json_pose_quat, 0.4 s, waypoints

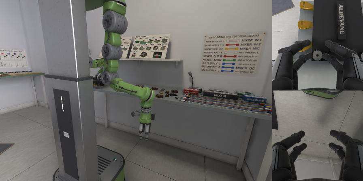R 36 -435 660, 0 0 -100, 98 22 0, 60, tips 18 -38 147, 18 38 147, -18 38 147, -18 -38 147. L 504 334 876, 0 57 -82, 100 -1 0, 34, tips 18 25 146, 18 -25 147, -18 -19 144, -18 20 145. Base. Camera -608 -677 1107, 87 42 -24, 44 -90 2
{"right": {"position": [0.036, -0.435, 0.660], "rotation": [0.001, 0.626, 0.780, 0.001], "gripper": 0.060, "thumb": [0.018, -0.038, 0.147], "index": [0.018, 0.038, 0.147], "middle": [-0.018, 0.038, 0.147], "ring": [-0.018, -0.038, 0.147]}, "left": {"position": [0.504, 0.334, 0.876], "rotation": [0.213, -0.676, -0.672, -0.213], "gripper": 0.034, "thumb": [0.018, 0.025, 0.146], "index": [0.018, -0.025, 0.147], "middle": [-0.018, -0.019, 0.144], "ring": [-0.018, 0.020, 0.145]}, "base": [0.000, 0.000, 0.000]}

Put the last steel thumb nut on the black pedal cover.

{"right": {"rotation": [0.001, 0.626, 0.780, -0.004], "gripper": 0.061, "thumb": [0.018, -0.039, 0.147]}, "left": {"position": [0.503, 0.327, 0.875], "rotation": [0.178, -0.575, -0.786, -0.137], "index": [0.018, -0.025, 0.146], "middle": [-0.018, -0.018, 0.144], "ring": [-0.018, 0.017, 0.144]}}
